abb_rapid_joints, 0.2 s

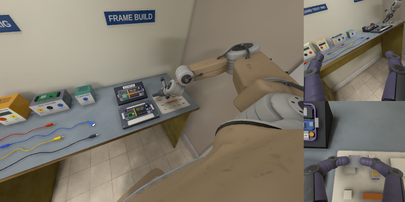R joints 98 63 -120 116 -43 -46 -125, 478 -411 858, 66 -18 -73, -26 -97 0, 19, tips 0 -18 130, 0 17 131. L joints 106 136 -114 94 -59 74 92, 171 483 980, 72 -69 -7, -69 -68 -25, 126, tips 0 75 146, 0 -74 147. Torso joints 460. Base. Head -37 45. Camera 86 -48 1331, 56 -42 -71, -60 -80 0
T_ROB_R: MoveAbsJ [98.1,62.7,-120.0,116.1,-43.0,-46.0,-125.1], vmax, fine, tool0;
T_ROB_R: g_MoveTo 18.6;
T_ROB_R: Set_thumb [0.0,-17.8,130.1];
T_ROB_R: Set_index [0.0,17.4,131.2];
T_ROB_L: MoveAbsJ [106.3,136.0,-114.2,94.0,-59.4,74.0,92.2], vmax, fine, tool0;
T_ROB_L: g_MoveTo 126.1;
T_ROB_L: Set_thumb [0.0,74.6,146.0];
T_ROB_L: Set_index [0.0,-74.1,146.5];
Set_torso [459.7];
Set_base [0.0,0.0,0.0];
Set_head [-37.1,45.5];

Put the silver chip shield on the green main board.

T_ROB_R: MoveAbsJ [98.3,51.8,-117.8,119.6,-58.0,-49.7,-104.6], vmax, fine, tool0;
T_ROB_R: g_MoveTo 3.9;
T_ROB_R: Set_thumb [0.0,-14.6,128.8];
T_ROB_R: Set_index [0.0,13.0,129.5];
T_ROB_L: MoveAbsJ [106.2,136.0,-114.3,93.9,-59.4,74.1,92.1], vmax, fine, tool0;
Set_base [0.1,0.0,0.0];
Set_head [-36.9,45.5];
